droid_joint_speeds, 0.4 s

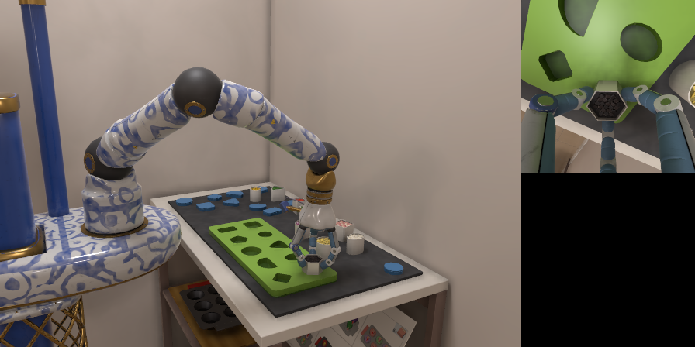R joints -113 -55 -128 94 -50 60 2, 471 -269 55, -6 1 -100, 100 0 -6, 40, tips 0 -29 146, 23 14 146, -23 14 146. Torso joints 581. Base. Camera -84 -1091 542, 43 86 -27, 89 -45 0

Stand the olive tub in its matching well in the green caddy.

[0.01, 0.02, 0.02, 0.00, 0.01, 0.02, -0.01, 0.69, 0.000, -0.039, 0.012, 0.042, 0.024, 0.018, -0.043, 0.022, 0.018, 0.000, 0.000, 0.000, 0.000]
